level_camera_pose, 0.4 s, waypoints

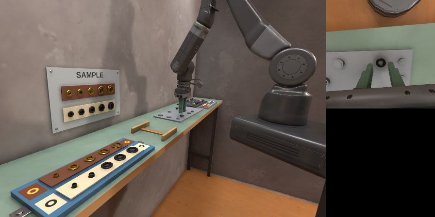R 111 199 878, 0 100 -1, -46 0 -89, 32. Base. Camera 244, 1 22 98, 100 -5 0
R528550469500600499454500411032 B500500500

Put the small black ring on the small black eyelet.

R528551469500600500454500411032
